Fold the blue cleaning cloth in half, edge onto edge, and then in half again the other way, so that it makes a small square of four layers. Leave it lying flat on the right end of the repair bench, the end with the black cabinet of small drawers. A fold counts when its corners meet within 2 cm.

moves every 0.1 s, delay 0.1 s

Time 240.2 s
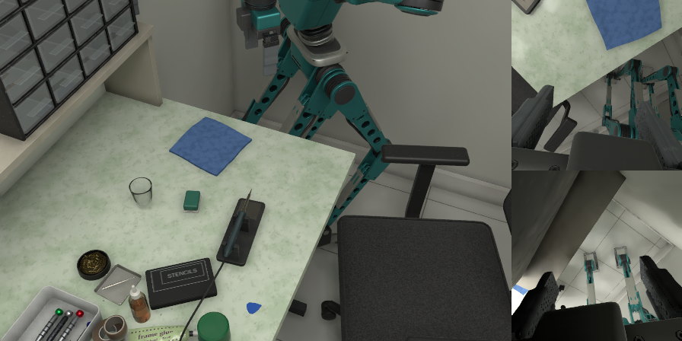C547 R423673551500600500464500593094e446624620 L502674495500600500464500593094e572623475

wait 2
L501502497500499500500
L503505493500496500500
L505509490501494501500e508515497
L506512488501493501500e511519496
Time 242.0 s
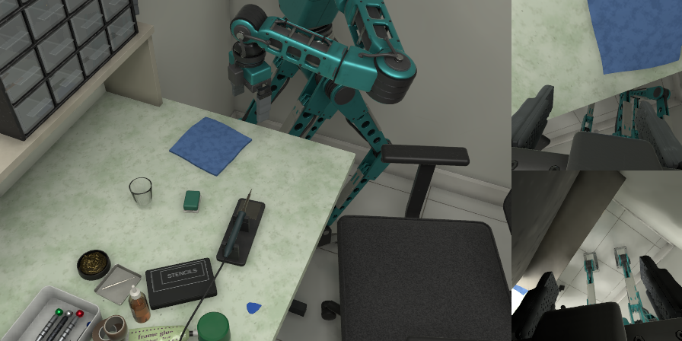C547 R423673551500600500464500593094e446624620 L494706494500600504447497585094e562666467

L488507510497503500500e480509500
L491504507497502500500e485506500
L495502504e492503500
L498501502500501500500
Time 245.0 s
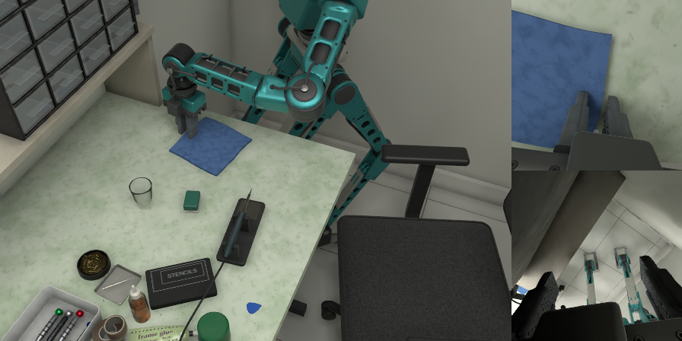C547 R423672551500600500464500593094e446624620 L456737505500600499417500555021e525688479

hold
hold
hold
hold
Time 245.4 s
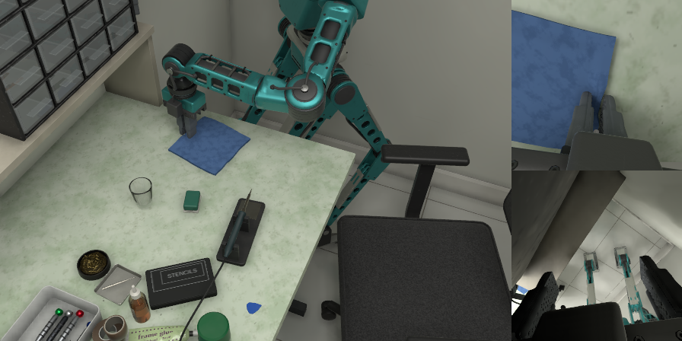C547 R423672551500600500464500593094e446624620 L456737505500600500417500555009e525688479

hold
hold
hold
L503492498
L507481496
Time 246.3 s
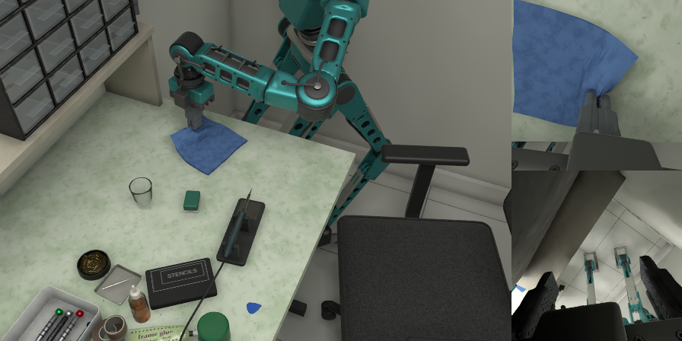C547 R423672551500600500464500593094e446624620 L463726501499600500417499555003e530684475

L532509483
L525520486
L514516492
L504506497
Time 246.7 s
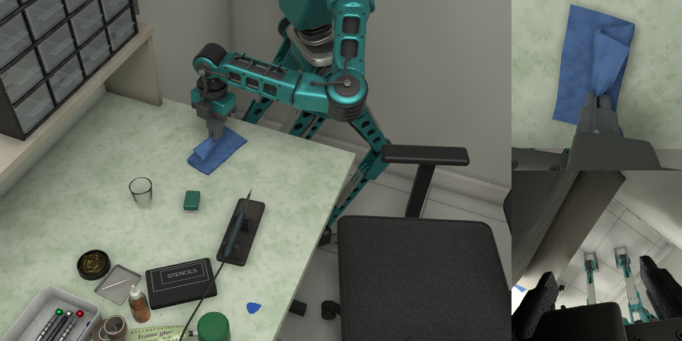C547 R423672551500600500464500593094e446624620 L476730494500600500417500555003e545679470

hold
hold
hold
hold
L500500499499501500500
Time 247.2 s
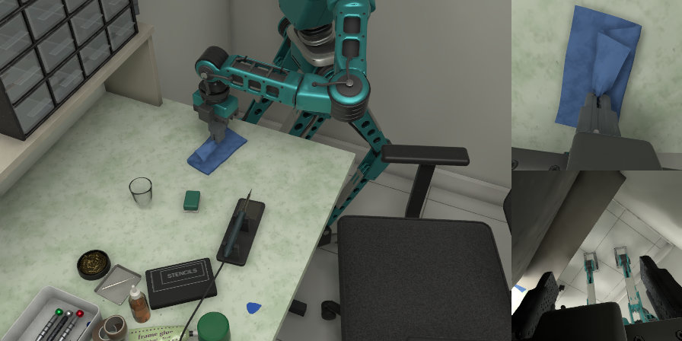C547 R423672551500600500464500593094e446624620 L476731494500600500417500556003e546679470

L503502495499505500500
L505504491500508500500
L504504493
L501502498500502500500
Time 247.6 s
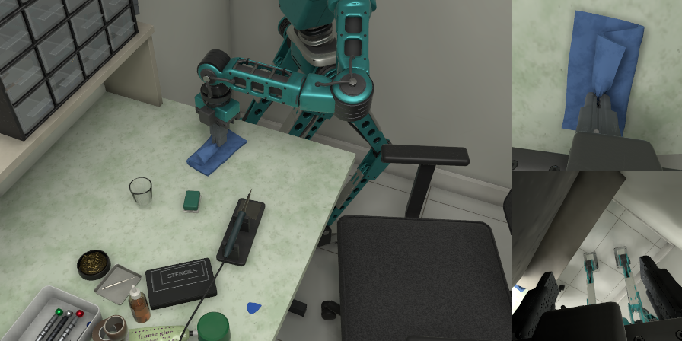C547 R423672551500600500464500593094e446624620 L477732491500600500421500561003e547678470

L500500500
hold
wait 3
L502500498
L504500497
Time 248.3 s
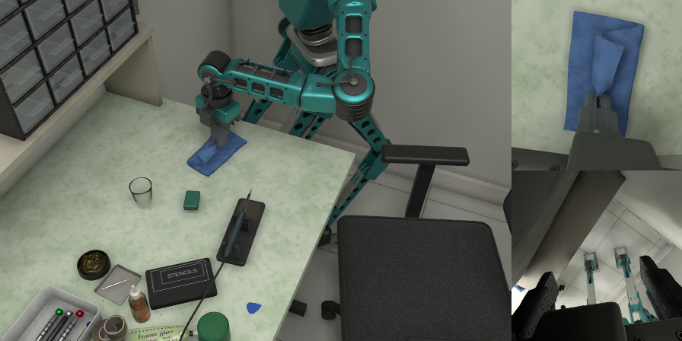C547 R423672551500600500464500593094e446624620 L477732491499600500422500562003e548678470

L503500498
hold
hold
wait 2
L500500500500500499528
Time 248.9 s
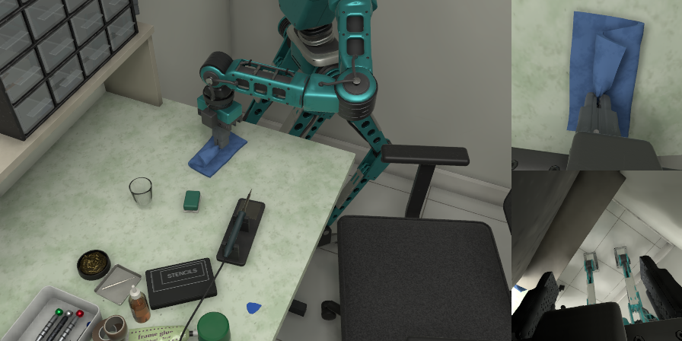C547 R423672551500600500464500593094e446624620 L478732490500600500422500562003e549678470

hold
hold
hold
hold
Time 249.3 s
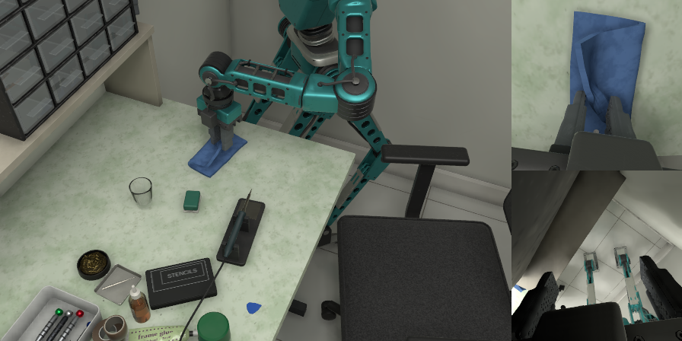C547 R423672551500600500464500593094e446624620 L478732490500600500422500562031e549678470

hold
L501496498501507501500
L502490496502519501500
L501485494503527500500
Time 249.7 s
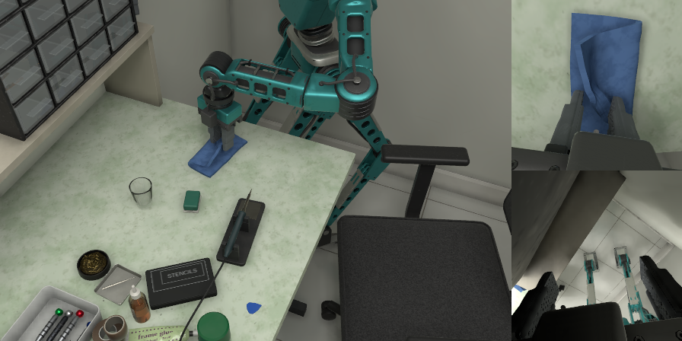C547 R423672551500600500464500593094e446624620 L479730490500600501431499572031e550676469

L499484492503529500500
L495486491503529501500
L492488490503529500500
L490490490503529500500
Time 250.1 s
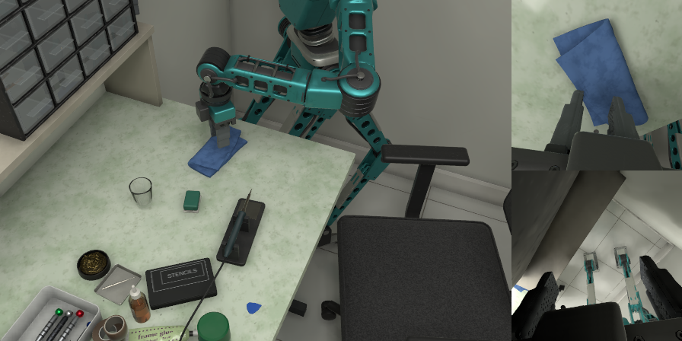C547 R423672551500600500464500593094e446624620 L477724486501600506463495593031e550674468

L489492490503530500500
L487494490503530501500
L486496490503529501500
L486500490503529500500
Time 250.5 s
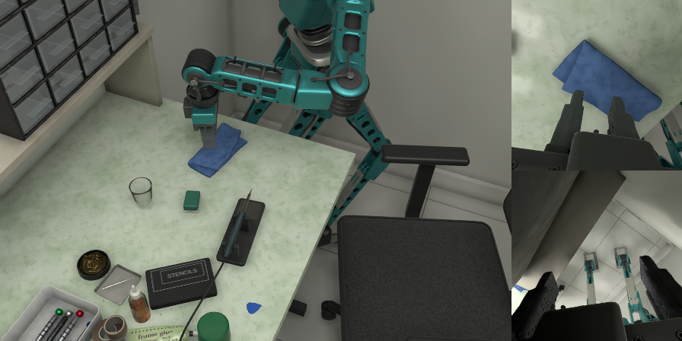C547 R423672551500600500464500593094e446624620 L471721481504599510512489599031e542675469

L486502490503529500500
L488505492503530501500
L492508495503530501500
L496507497502523501500
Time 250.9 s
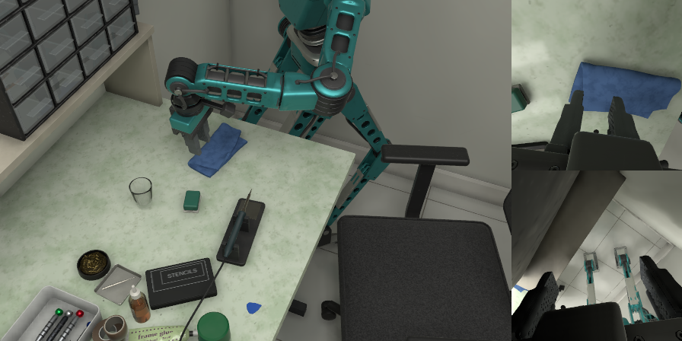C547 R423672551500600500464500593094e446624620 L466723478509599513554484583031e534676471

L499504499
hold
L500500500500500500500
hold
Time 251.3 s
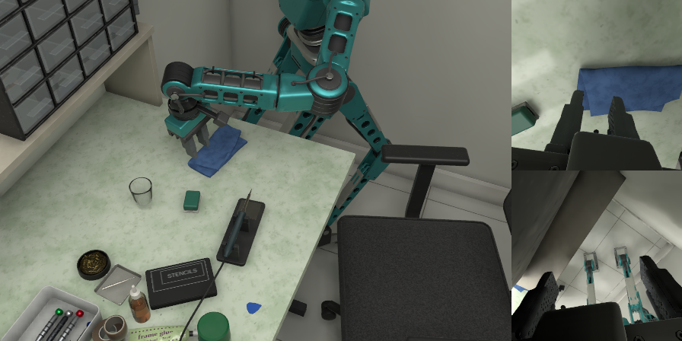C547 R423672551500600500464500593094e446624620 L466724478510599512561484577031e534676471

hold
L498511498
L497522496
L498524496
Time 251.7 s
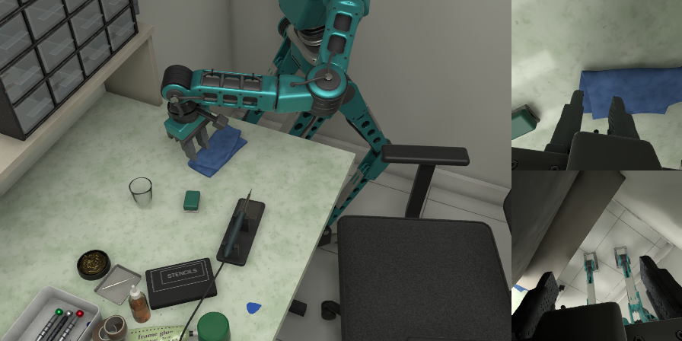C547 R423672551500600500464500593094e446624620 L465729477510599513561484577031e533678472

L499519498
L499518500
L499517500e500502501
L500510500
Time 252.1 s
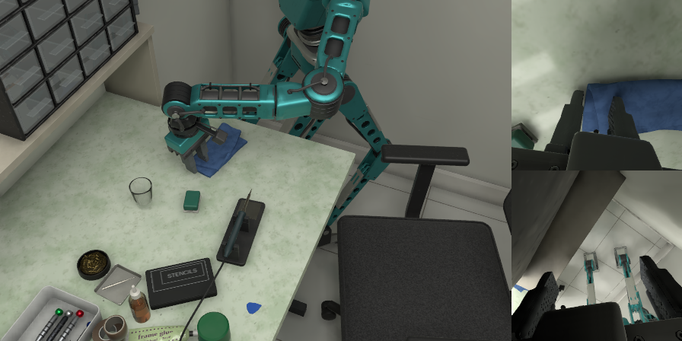C547 R423672551500600500464500593094e446624620 L465736476510599513561484577031e533680473

hold
hold
L501504499500500500470
hold
L501504500
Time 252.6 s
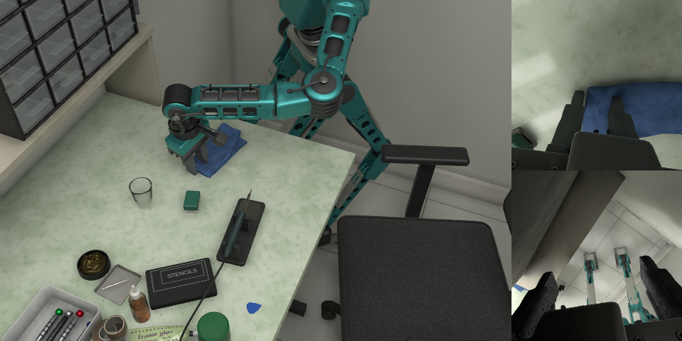C547 R423672551500600500464500593094e446624620 L465737476509599512561485578025e533679473

hold
hold
hold
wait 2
L502494502
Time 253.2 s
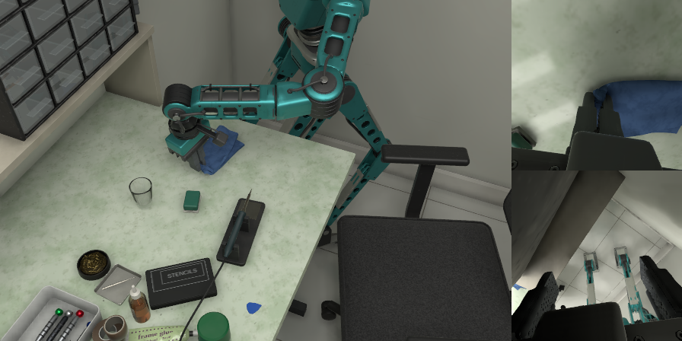C547 R423672551500600500464500593094e446624620 L465736477510599513561484577007e533679473

L505482505
L509475511498500501500
L514474518497500502500
L521482528496501503500
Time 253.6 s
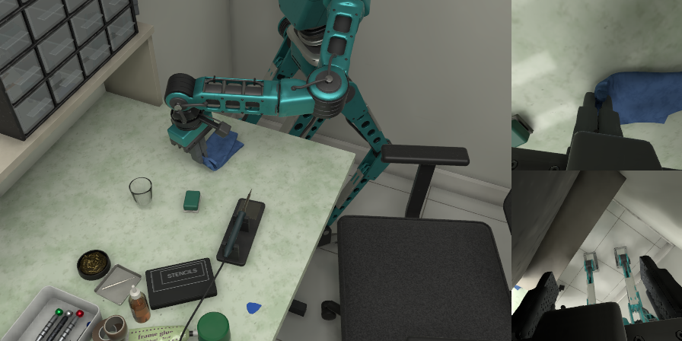C547 R423673551500600500464500593094e446624620 L467730479509599511561486578006e536677471

L526492534495501504500
L524503531494500505500
L519511524495500505500
L510509513497500503500
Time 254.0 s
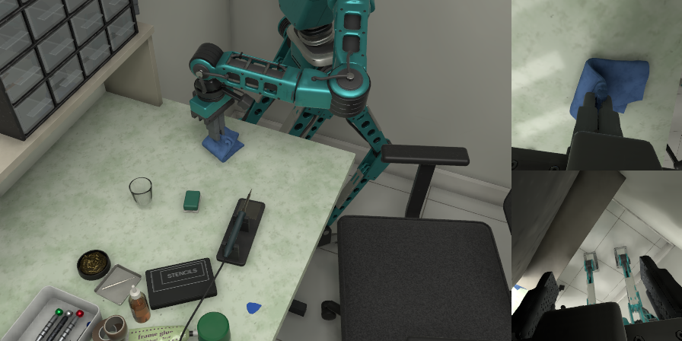C547 R423672551500600500464500593094e446624620 L478726493502600502562498578006e548675469

L503503504
hold
hold
L500501500
L500505500
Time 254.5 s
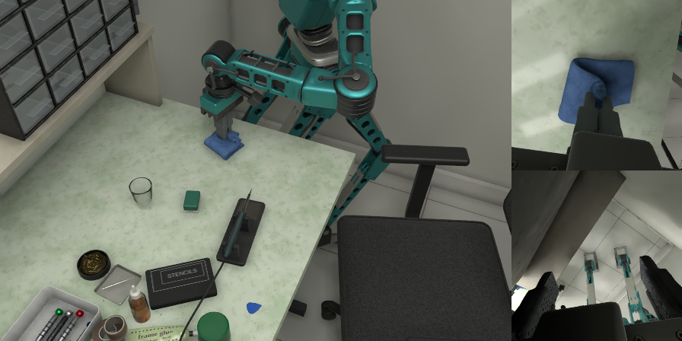C547 R423672551500600500464500593094e446624620 L480728495500600501562499578006e549675469

L500509501
L500507501
hold
L500501500
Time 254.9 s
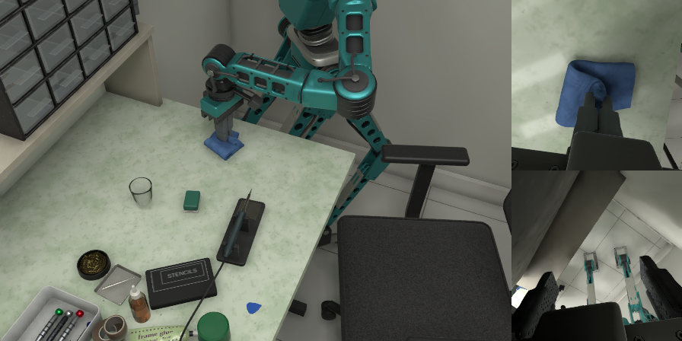C547 R423672551500600500464500593094e446624620 L480731495500600501562500578006e549676469

hold
L500500500499500500526
hold
hold
hold
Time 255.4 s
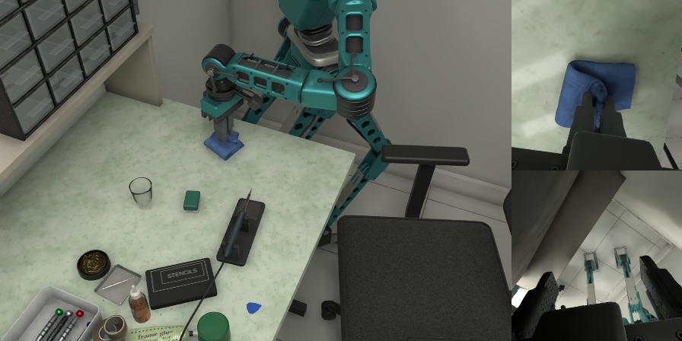C547 R423672551500600500464500593094e446624620 L480731495500600500562500578015e548676469

hold
hold
L501499500
L503494503
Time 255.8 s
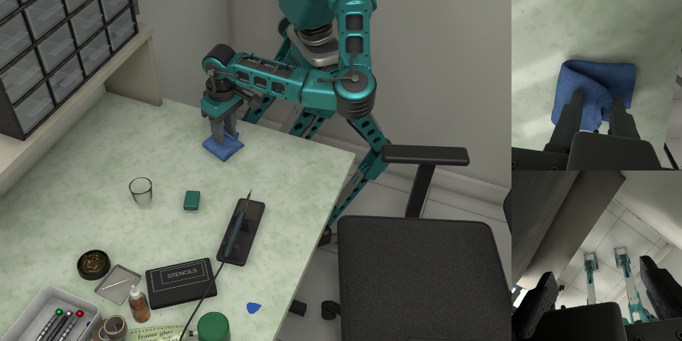C547 R423672551500600500464500593094e446624620 L480731495500600500562500578032e549676469

L505487506
L505481506
L504480505
L502487503
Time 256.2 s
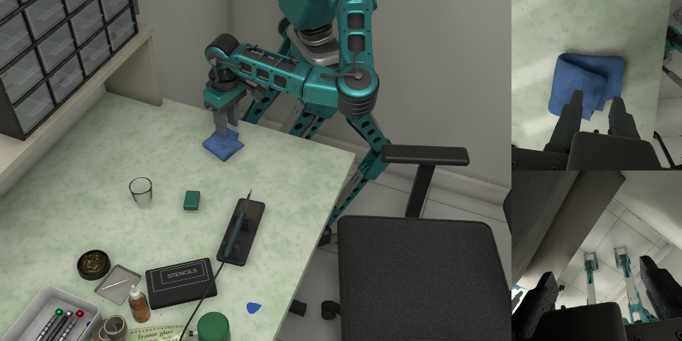C547 R423672551500600500464500593094e446624620 L482724498500600499562501578032e549674468

hold
hold
hold
L502510494498504503500
L504520489495508505500
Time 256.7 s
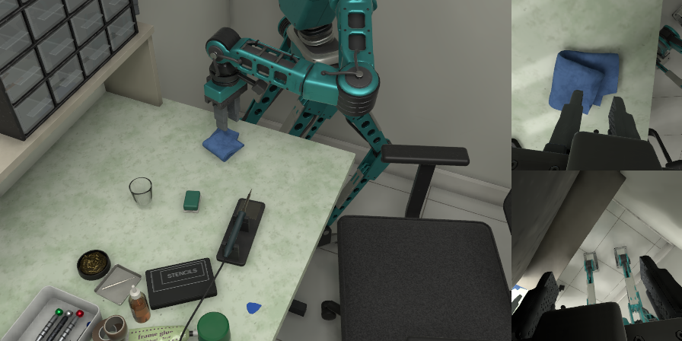C547 R423673551500600500464500593094e446624620 L482723498499600499563501578032e551673468

L504522490493509506500
L501519495493509506500
L500516498
L500514500
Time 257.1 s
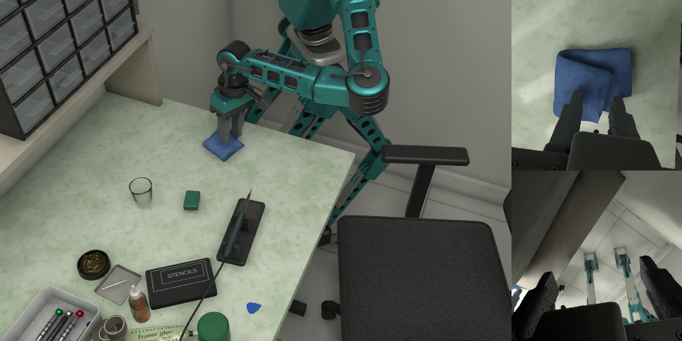C547 R423672551500600500464500593094e446624620 L483731494491599491571513569032e555673468

L500508500
L500503500500500500497
L500501500500500500509
hold
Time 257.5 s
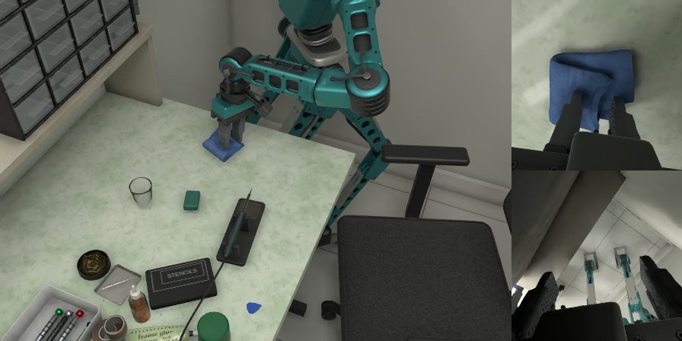C547 R423672551500600500464500593094e446624620 L483734494490599491572514568032e555674468

hold
L500501501500500500500
hold
L500501500
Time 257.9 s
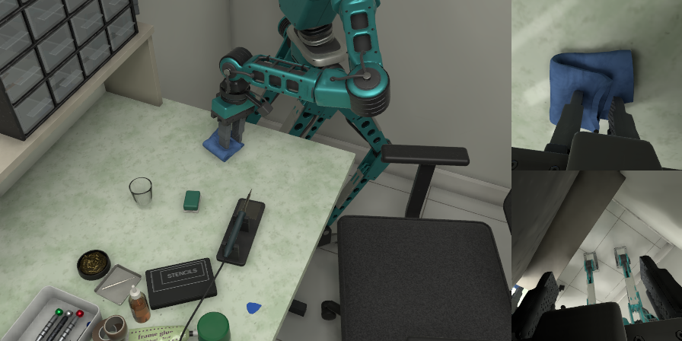C547 R423672551500600500464500593094e446624620 L483735494490599490572514568031e555674468

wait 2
L500500500500500500490
L500500500500500500490
L500501500500500500490
L500501500500500500490
L500501500500500500490
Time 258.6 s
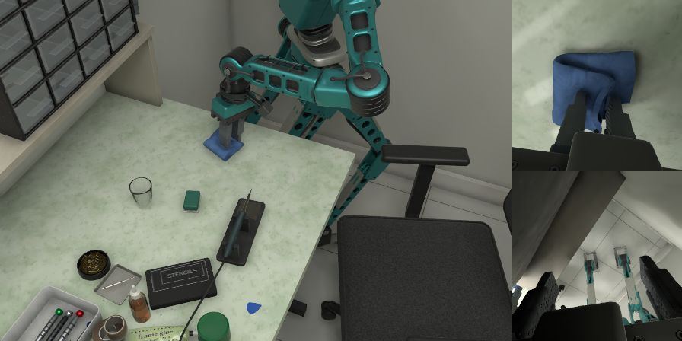C547 R423672551500600500464500593094e446624620 L483734494490599490572514568021e555674468

L500501500500500500490
L500501500501500500490
L501501501501500499494
L501501500500500499494
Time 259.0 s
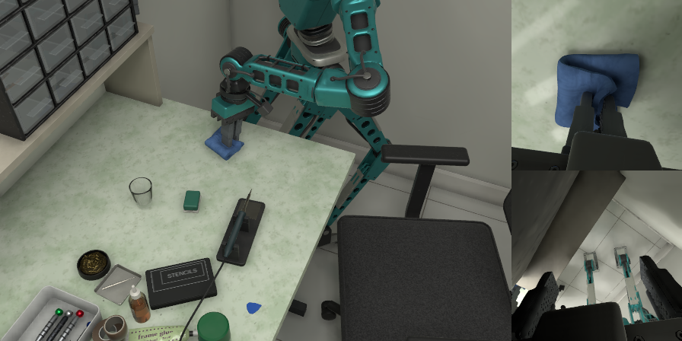C547 R423672551500600500464500593094e446624620 L483734494489599490572514568012e555674468

hold
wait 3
L500502500500500500490
hold
hold
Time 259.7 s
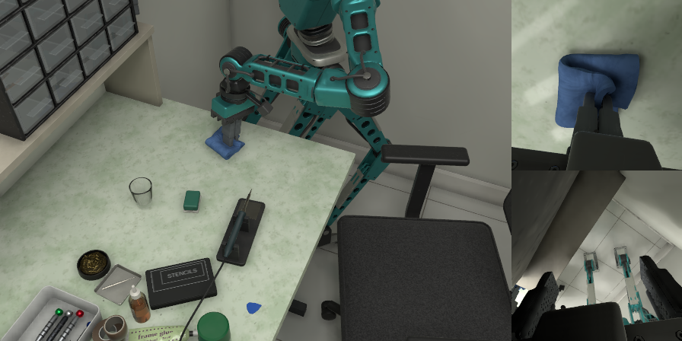C547 R423672551500600500464500593094e446624620 L483734494490599490572514568005e555674468

hold
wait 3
L499491499
L497480497
L491476492502498499500
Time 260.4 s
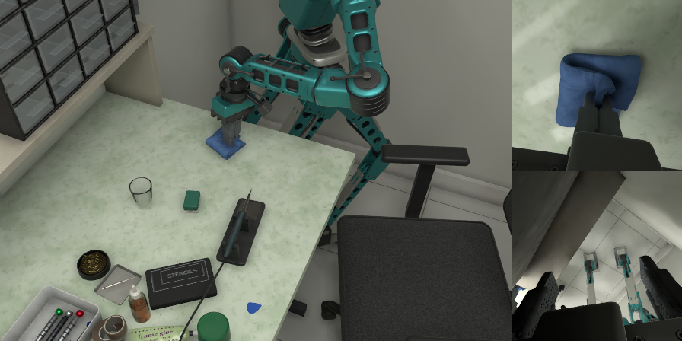C547 R423673551500600500464500593094e446624620 L483733494490599490572514568005e555674468

L486477487503496498500
L482482483504495496500
L482488482504495496500
L488494489503497498500
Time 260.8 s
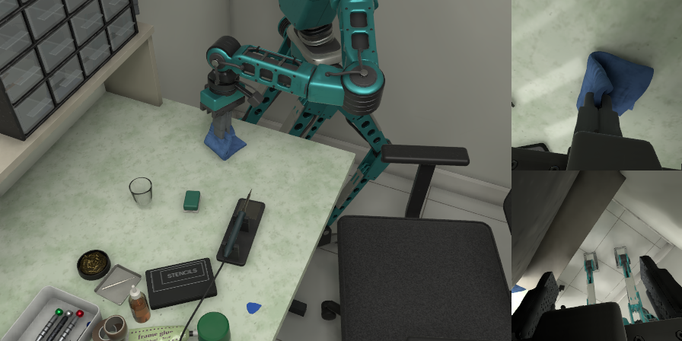C547 R423672551500600500464500593094e446624620 L476723488495600495568507573005e548673468

hold
L500500499
hold
hold
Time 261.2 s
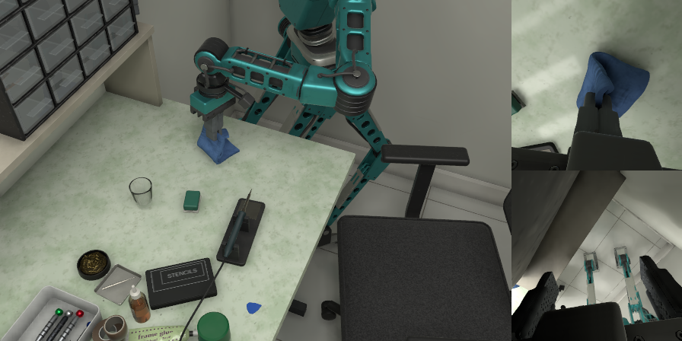C547 R423672551500600500464500593094e446624620 L475722486496600497567505574005e547673468

L500500500500499500500
L501502501
L506508505500502499500
L511515509501504498500
L512520510502505497500
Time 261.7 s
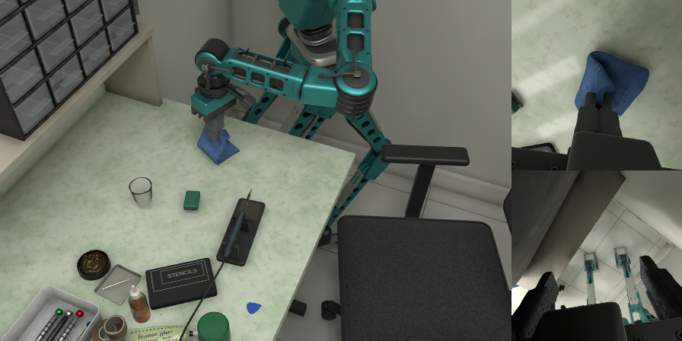C547 R423672551500600500464500593094e446624620 L476724487497600497569504573005e549674468

L510521508503505497500
L507519506e504501500
L504514503
L502507501
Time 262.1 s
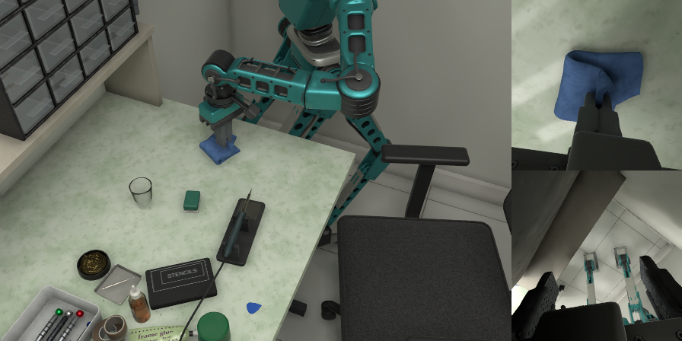C547 R423673551500600500464500593094e446624620 L480732490500600500572500569005e550675469

hold
hold
L500501500500501500516
hold
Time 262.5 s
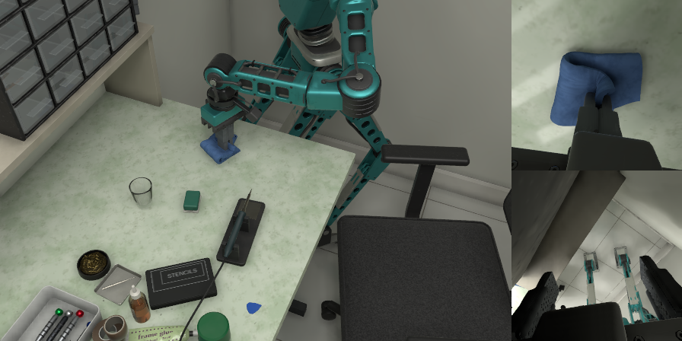C547 R423672551500600500464500593094e446624620 L480733491499600499573501569005e551675469

L500501500501500499500
hold
L500500500500500500500
L500500500
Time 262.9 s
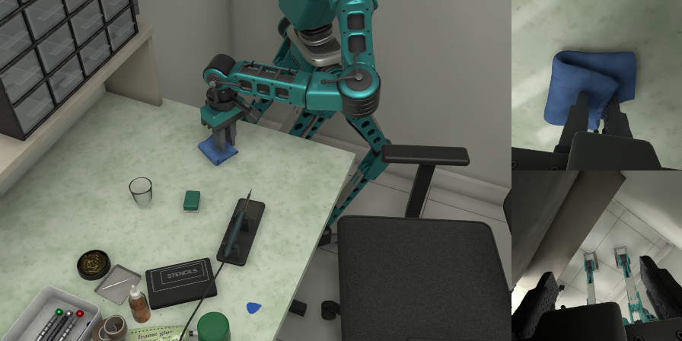C547 R423672551500600500464500593094e446624620 L480734491500600500573500569021e550675469

hold
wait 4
L500502500500500500490
L500502500500500500490
L500502500500500500490
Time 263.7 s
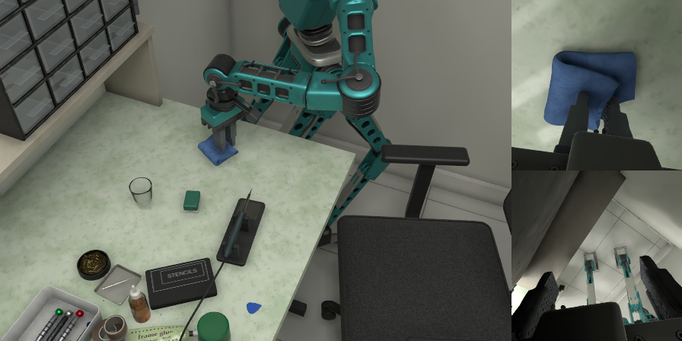C547 R423672551500600500464500593094e446624620 L480734491500600500573500569014e551675469

L500501500500500500493
L500501500500500500495
hold
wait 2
L499492499500500500490
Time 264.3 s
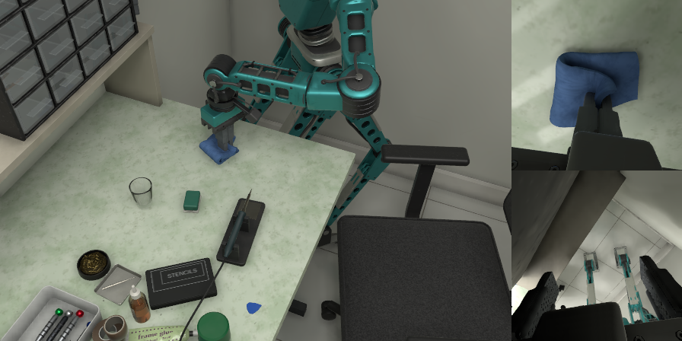C547 R423672551500600500464500593094e446624620 L480734491500600500573500569005e551675469

L497482497
L492479492500498500500
L488481488500496500500
L491489492500497500500
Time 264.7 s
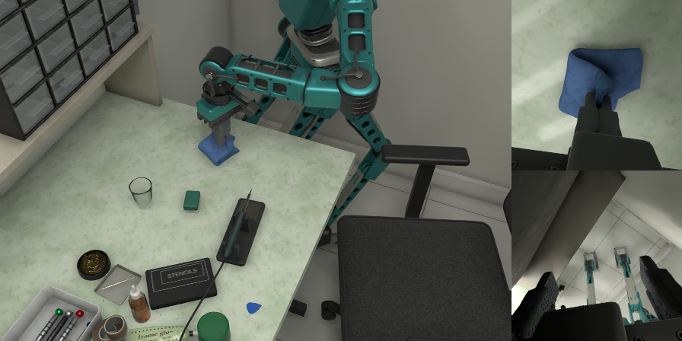C547 R423672551500600500464500593094e446624620 L478727488500600500571500570004e549674468

hold
L500499500500499500500
L500500500
hold
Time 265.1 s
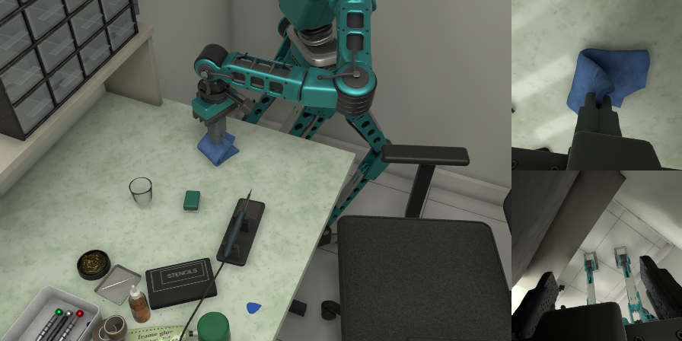C547 R423672551500600500464500593094e446624620 L477725487500600500570500572004e548673468

L498499498
L491495491
L483493483
L478501479
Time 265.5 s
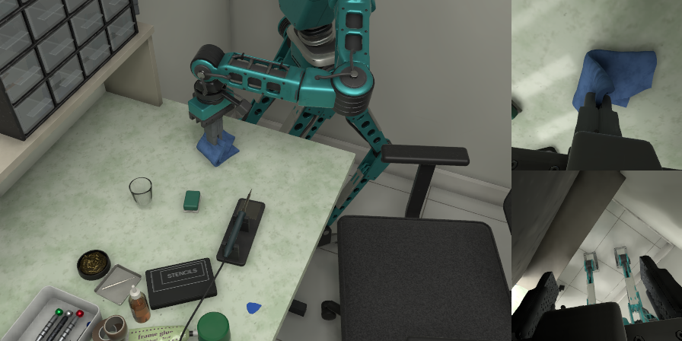C547 R423672551500600500464500593094e446624620 L473723483500600500570500572004e544674469

L476511478
L477520480
L481521484
L490513491
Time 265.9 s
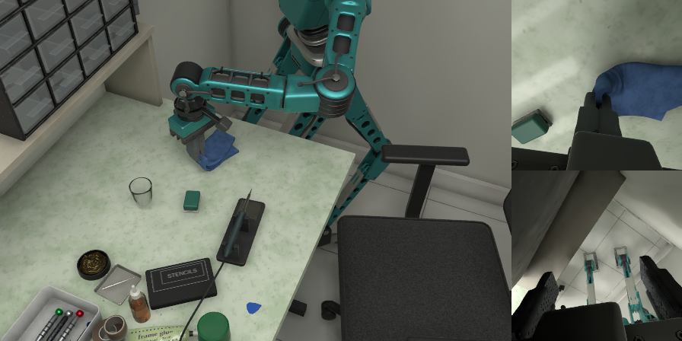C547 R423673551500600500464500593094e446624620 L463730475501600501570499572004e536677471

L497504497
L500501500
hold
hold
L500500500500500500523
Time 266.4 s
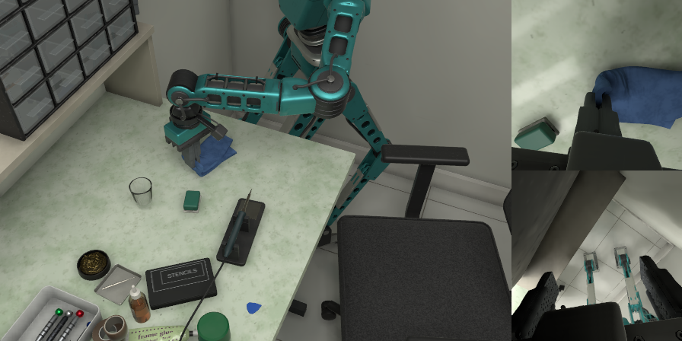C547 R423672551500600500464500593094e446624620 L462731474500600500570500572004e536678471

hold
hold
hold
hold
hold
